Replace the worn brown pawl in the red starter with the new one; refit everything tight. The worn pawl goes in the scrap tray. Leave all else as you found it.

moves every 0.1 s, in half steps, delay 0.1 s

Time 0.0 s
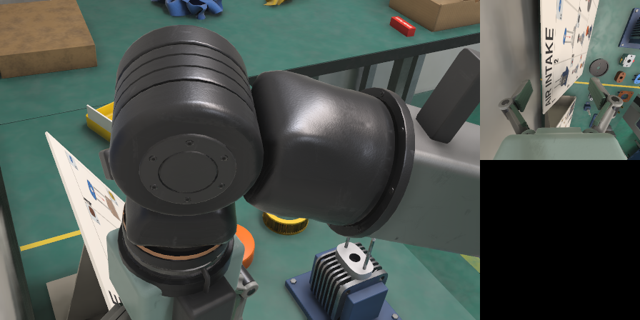C539 R494592308494599509583501556096e521544307

hold
B505500500
B516500500
B532500500
B547500500
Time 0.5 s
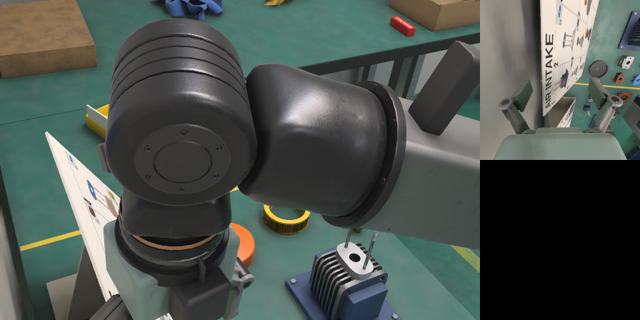C539 R492592311493599509583500556096e520544309

B557500500
B560500500
B558500500
B550500500
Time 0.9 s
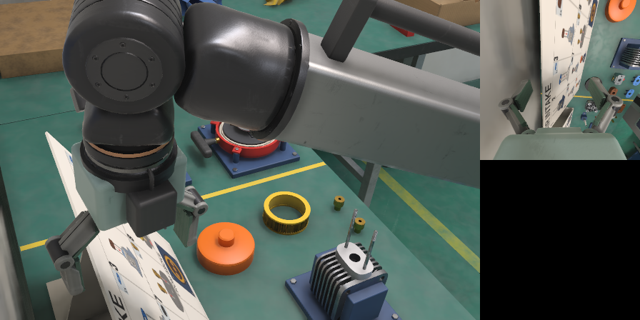C539 R482593333494599509583501556096e511544328

B538500500
B521500500
hold
hold
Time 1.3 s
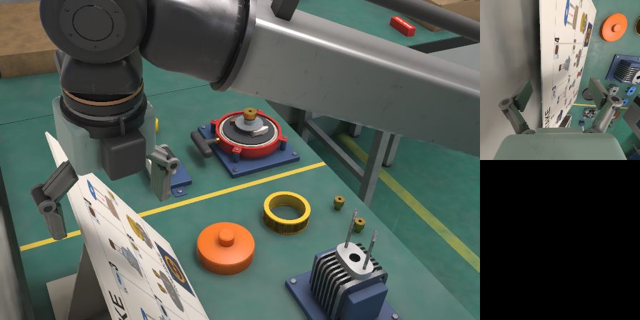C539 R476593345494599508583501556096e503544343

hold
hold
hold
hold
R500476500
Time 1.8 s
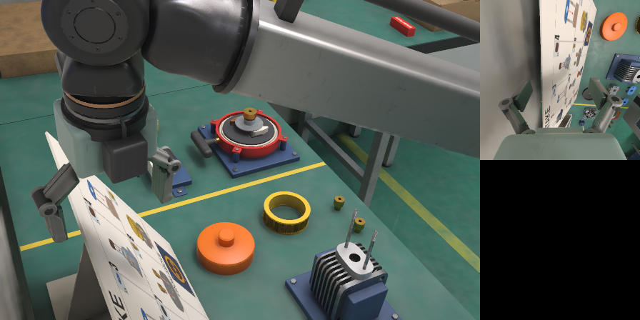C539 R476592344494599509583501556096e503544343

R501458506500502500500
R513454539498514501500
R523470579497528502500
R534492614496540500500
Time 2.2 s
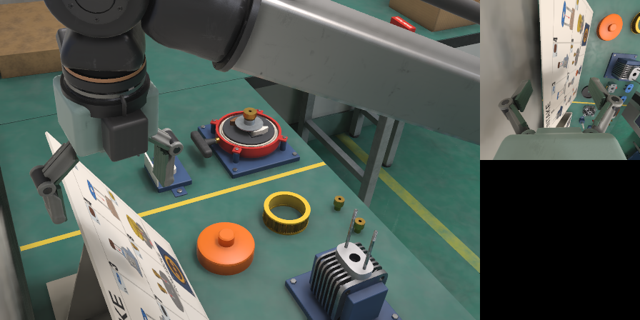C539 R477587347494599509585501553096e503540344

R538506630494546501500
R540514636494548501500
R542516639497550502460
R542518639497550502460
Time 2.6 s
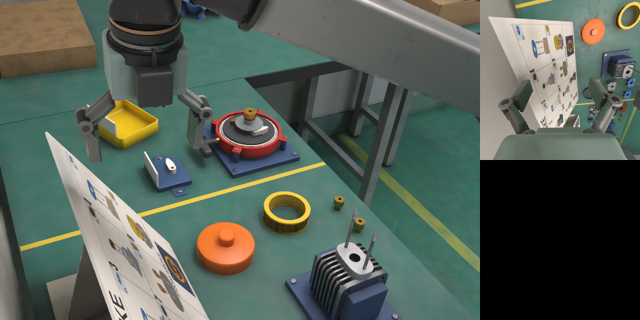C539 R483588367495600507595503531096e508539362

R542520639497550502460
R541524638496550500460
R541524638496550500468
R541526638496550500500
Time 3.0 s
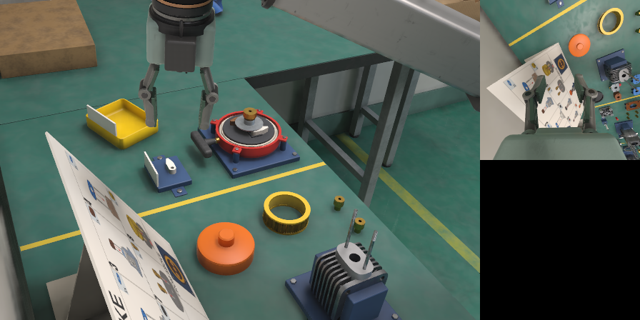C539 R489591389496600506600504503049e515542382

R541528638496550500500
R541530638497548499500
R540532636497548499500
R540532636497548499500
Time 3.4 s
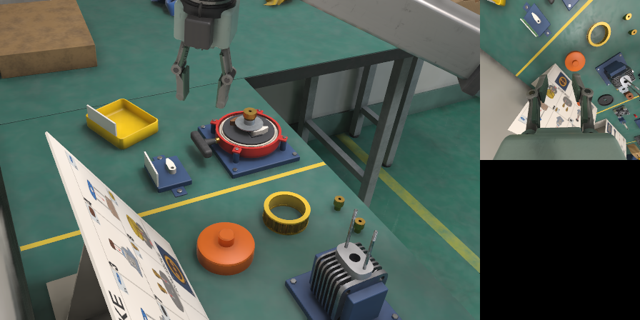C539 R496595411497600504597504476044e520546402

R540534636497550499500
R540536636497550499500
R540540633497550499500
R540546633497550499500
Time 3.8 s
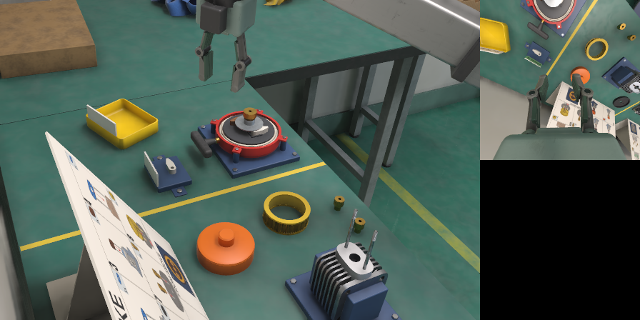C539 R502601433498600503587503451044e525551422

R539550632497550499500
R538556630497550499500
R537562624497550499500
R534572614499548498500
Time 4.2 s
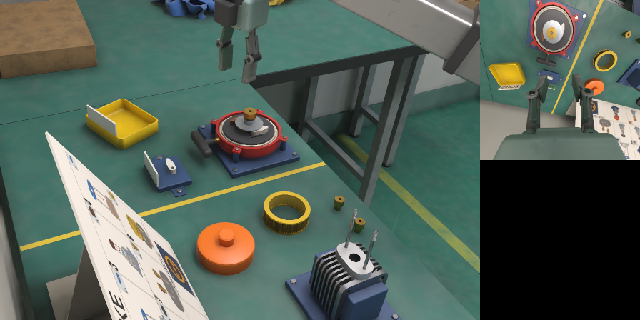C539 R508609454499600501570501429044e530558441

R529580601499546498500
R522576572499536498500
R513564543500532500500
R506542519500560500500
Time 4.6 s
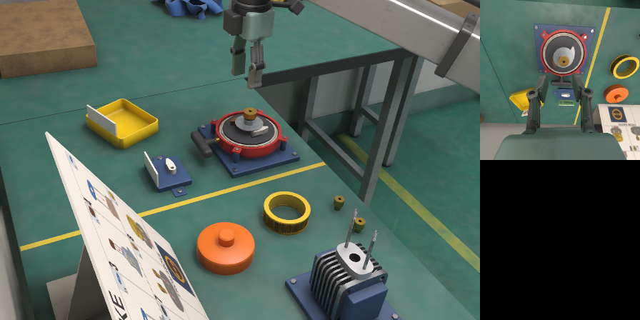C539 R513621469500600500551500414044e534568456

R501522506500596500500
R501508502500628500500
R500502500500642500500
R500500500500648500500
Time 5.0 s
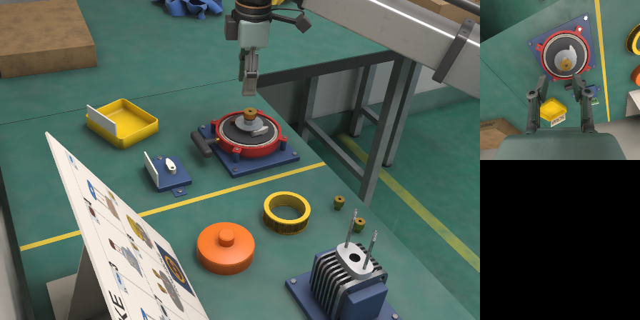C539 R513625470500600500503500400044e535573459

R500500500500650500500
R500500500500650500500
R500500500500650500500
R500500500500650500500
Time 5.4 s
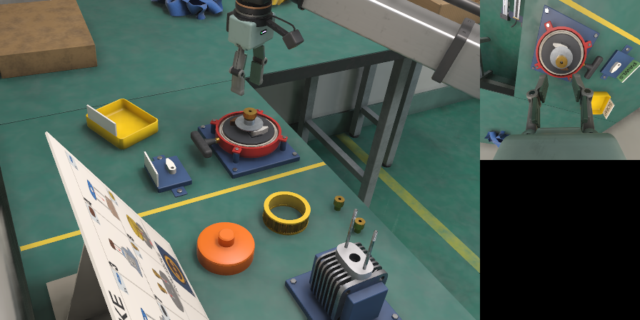C539 R513625470500600500429500429044e535573459

R500500500500650500500
R500500500500650500500
R500500500500650500500
R500500500500650500500
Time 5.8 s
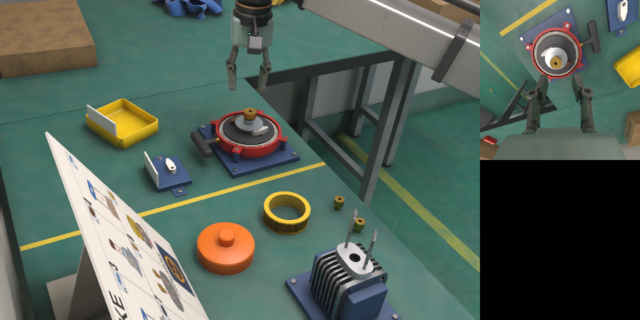C539 R513625470500600500400500504044e535573459

R500500500500642500500
R500500500500604500500
R500500500500560500500
hold
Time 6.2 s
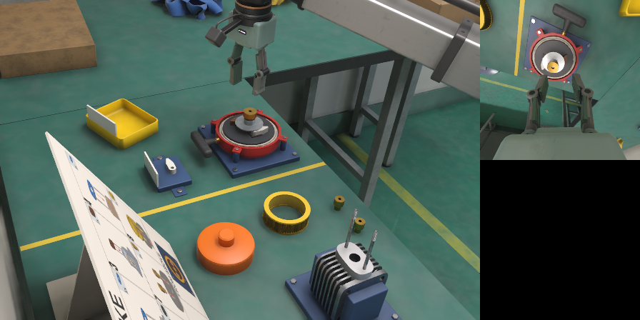C539 R513625470500600500426500568044e535573459

hold
hold
hold
R507516492
R513534481
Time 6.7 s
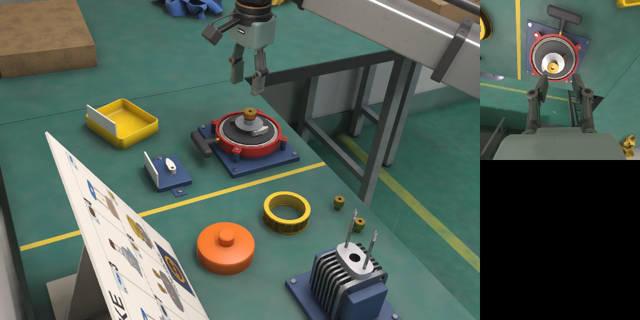C539 R513625470500600500431500572044e535573459

R515554478
R513564481
R506560490
R503550496
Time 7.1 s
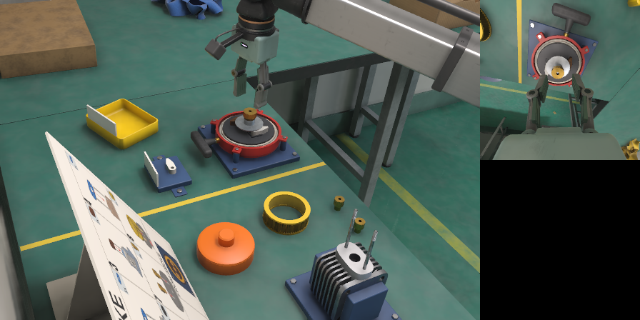C539 R515632468500600500431500572044e537579456

hold
R500514500
R500504500
R500502500500500500460
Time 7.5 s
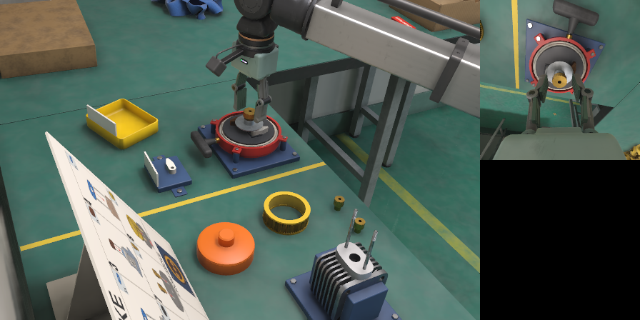C539 R515638467500600500431500572044e537584455

R500502500500500500460
R500500500500500500460
R500500500500500500474
hold
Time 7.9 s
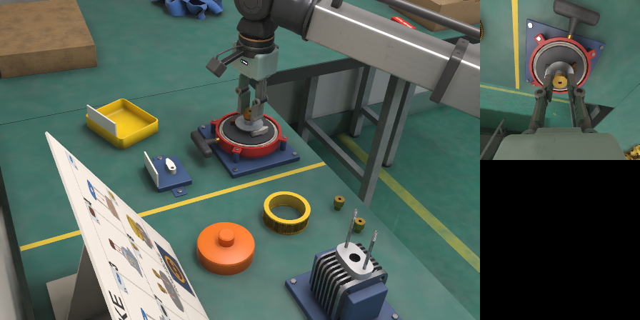C539 R515638467500600500431500572024e537585455

hold
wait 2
R498500501500456500500
R498500501500412500500
R498500501500374500500
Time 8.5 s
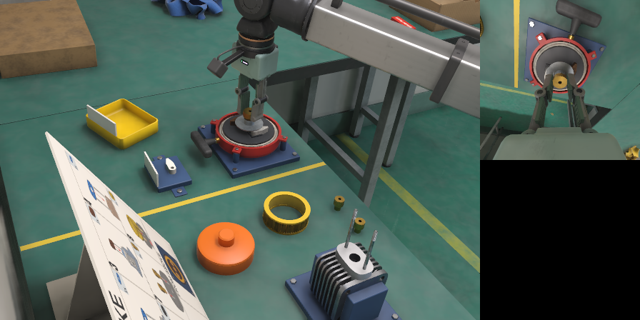C539 R515638467500600500424500565024e537585455

R499500503500358500500
R499500503500354500500
R499500503500352500500
R498500501500352500500
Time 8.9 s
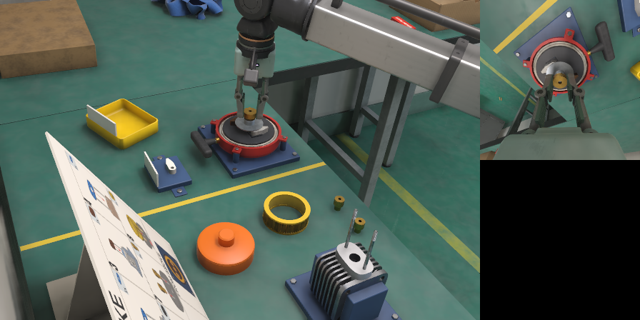C539 R515638467500600500400500496024e537585455

R498500501500350500500
R498500501500350500500
R498500501500352500500
R498500501500352500500
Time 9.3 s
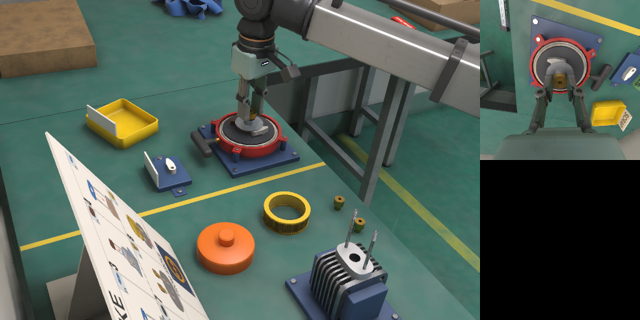C539 R516638467500600500434500425024e537585455

R498500501500352500500
R498500501500350500500
R498500501500350500500
R498500501500352500500
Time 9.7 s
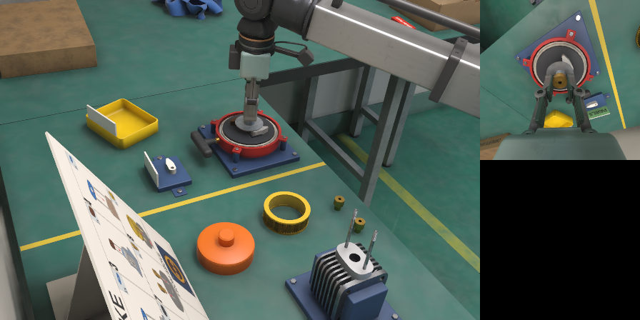C539 R516638467500600500508500400024e537585455

R498500501500352500500
R498500501500352500500
R498500501500350500500
R498500501500350500500
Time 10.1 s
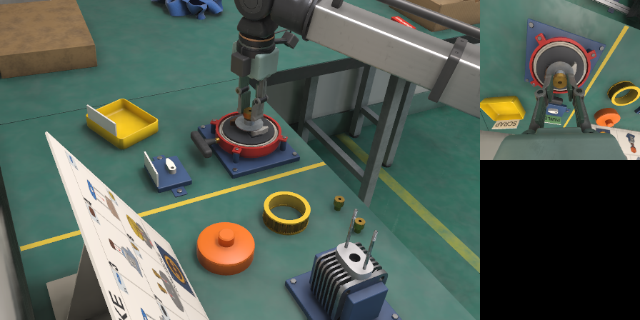C539 R516638467500600500577500437024e537585455

R498500501500352500500
R498500501500352500500
R498500501500352500500
R498500501500352500500
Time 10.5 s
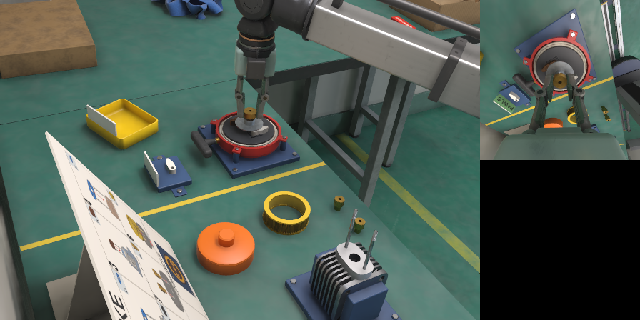C539 R515638467500600500599500512024e537585455

R500500500500360500510
R500500500500396500500
hold
R500500500
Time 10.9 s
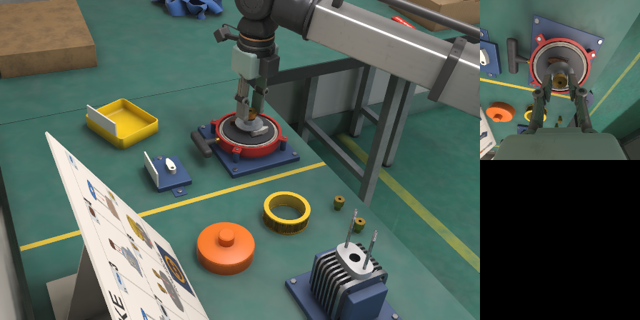C539 R515638467500600500568500573034e538585455

hold
R500500500500498500500
hold
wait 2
R500500500500546500500
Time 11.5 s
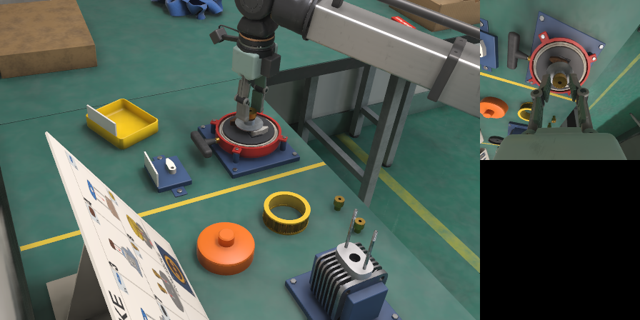C539 R515638467500600500563500577034e538585455

R500500500500594500500
R500500500500632500500
R500500500500646500500
R500500500500652500500
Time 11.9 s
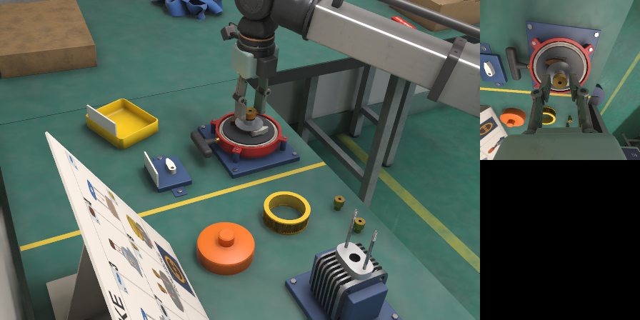C539 R515638467500600500587500549034e538585455

R500500500500654500500
R500500500500654500500
R499500498500652500500
R499500498500652500500
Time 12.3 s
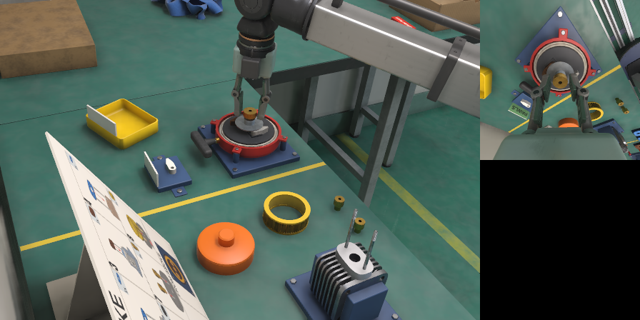C539 R515638467500600500595500469034e537584455

R500500500500654500500
R500500500500654500500
R500500500500654500500
R500500500500654500500
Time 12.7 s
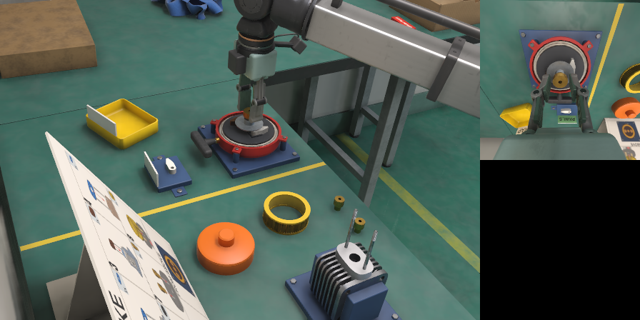C539 R515638467500600500540500408034e537584455

R500500500500654500500
R500500500500652500500
R500500500500652500500
R500500500500652500500
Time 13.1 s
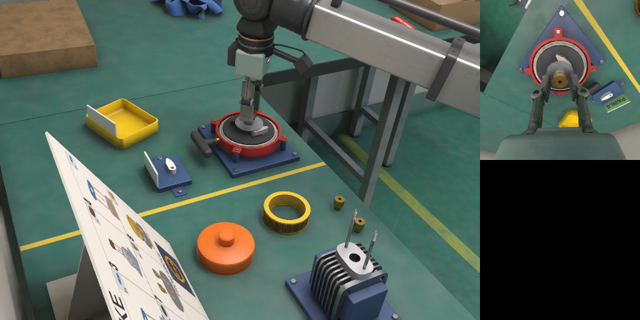C539 R515638467500600500459500409034e537584455

R500500500500654500500
R500500500500654500500
R500500500501654502500
R500500500501654502500
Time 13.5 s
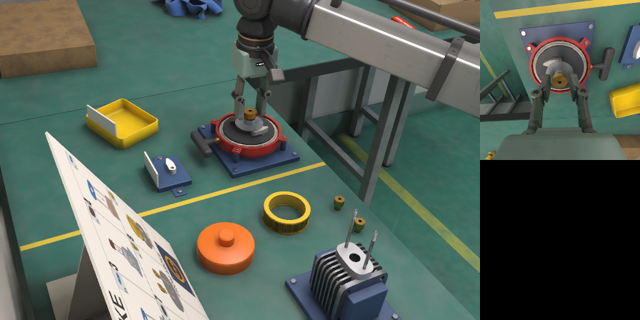C539 R515638467500600500405500469034e537584455

R500500500500654500500
R500500500500654500500
R500500500500652500500
R500500500500652500500
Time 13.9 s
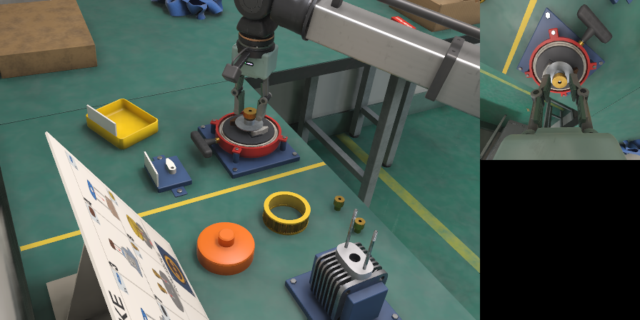C539 R515638467500600500414500551034e537584455

R500500500500652500500
R500500500500654500500
R500500500500646500500
R500500500500608500500
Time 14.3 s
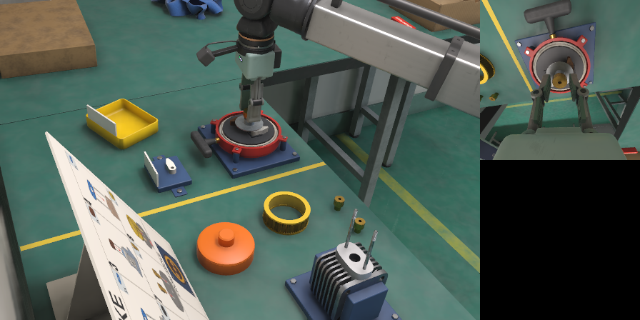C539 R515638467500600500479500598034e537584456

hold
hold
R500500500500508500466
hold
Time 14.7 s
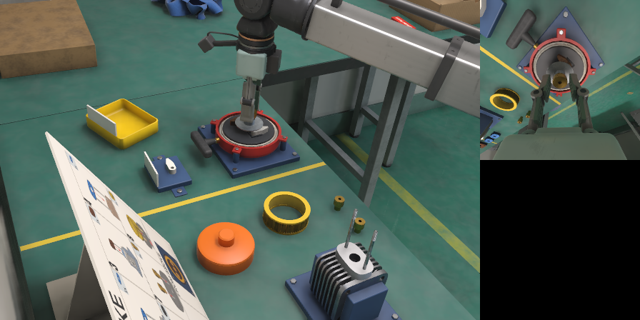C539 R515638467500600500526500597034e537584456

hold
hold
hold
hold
R500500500500452500500
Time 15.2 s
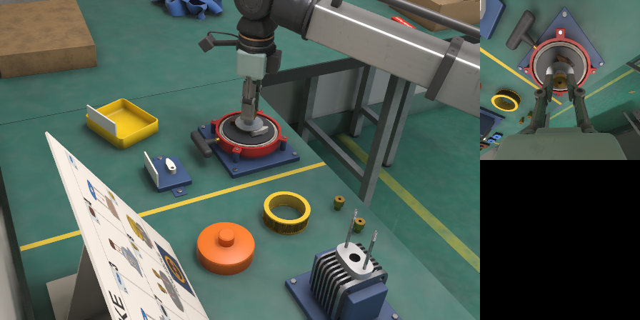C539 R515638467500600500527500596025e537584456

R500500500500406500500
R500500500500366500500
R500500500500354500500
R500500500500348500500
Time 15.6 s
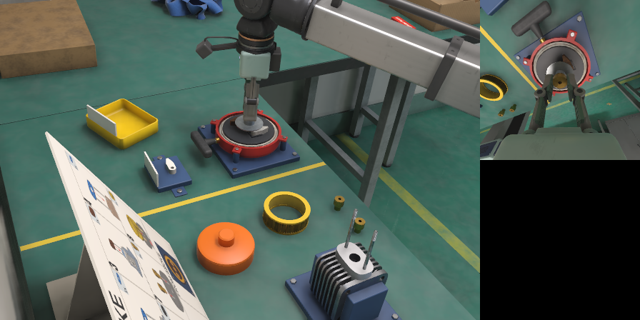C539 R515638467500600500489500599025e537584456

R500500500500348500500
R500500500500346500500
R500500500500346500500
R500500500500346500500
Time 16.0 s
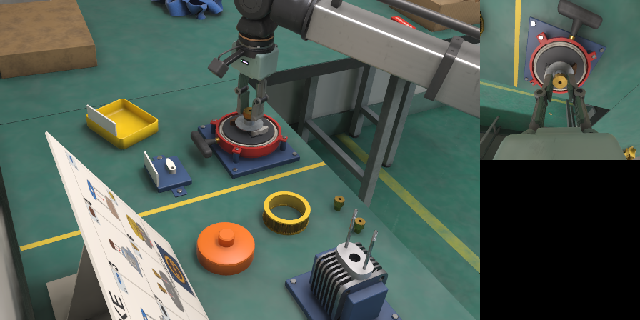C539 R515638467500600500420500559025e537584455

R500500500500346500500
R500500500500348500500
R498500501500348500500
R498500501500346500500
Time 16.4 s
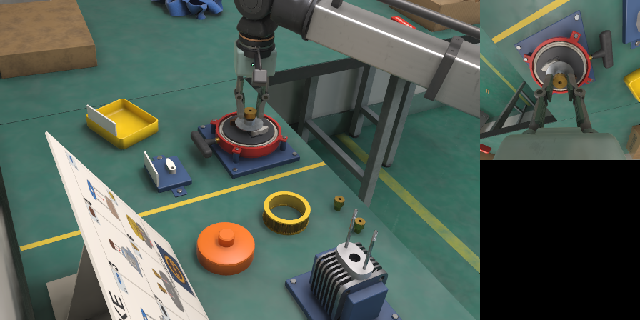C539 R516638467500600500402500480025e537584455

R498500501500346500500
R498500501500346500500
R498500501500346500500
R498500501500346500500
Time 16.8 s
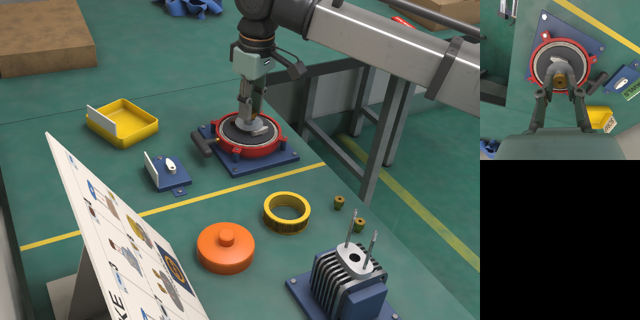C539 R516638467500600500449500414025e538584455

R498500501500346500500
R497500499500346500500
R497500499500346500500
R497500499500348500500
